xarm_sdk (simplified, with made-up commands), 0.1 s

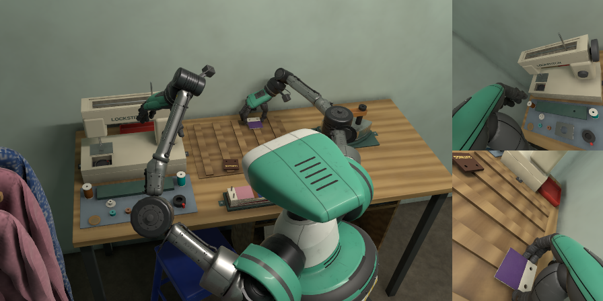R 601 -534 803, 3 -1 -100, 66 76 2, 51, tips 15 14 124, 24 80 125, 6 80 125, -10 40 62, -21 40 56. L 549 26 1156, 0 0 -100, -100 0 0, 96, tips 15 12 123, 21 -106 124, 4 -106 125, -13 -107 122, -28 -104 102. Base. Camera -176 752 1986, 43 -61 -67, -80 -60 4
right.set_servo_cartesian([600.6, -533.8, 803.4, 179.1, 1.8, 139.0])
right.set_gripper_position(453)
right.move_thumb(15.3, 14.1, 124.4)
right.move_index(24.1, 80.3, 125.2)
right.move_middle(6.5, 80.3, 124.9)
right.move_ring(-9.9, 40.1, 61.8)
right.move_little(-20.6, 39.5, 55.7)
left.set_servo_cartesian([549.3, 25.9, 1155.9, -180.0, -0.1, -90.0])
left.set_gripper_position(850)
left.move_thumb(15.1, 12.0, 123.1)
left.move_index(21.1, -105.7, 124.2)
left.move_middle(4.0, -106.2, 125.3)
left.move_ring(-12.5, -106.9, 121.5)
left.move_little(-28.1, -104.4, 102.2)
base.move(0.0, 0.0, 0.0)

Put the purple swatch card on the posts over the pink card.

right.set_gripper_position(323)
right.move_thumb(16.1, 29.6, 122.5)
right.move_index(23.5, 71.9, 124.4)
right.move_middle(6.3, 71.7, 123.2)
right.move_ring(-9.9, 40.1, 58.8)
right.move_little(-20.7, 39.5, 54.0)
left.set_servo_cartesian([549.4, 26.1, 1155.8, -180.0, -0.1, -90.0])
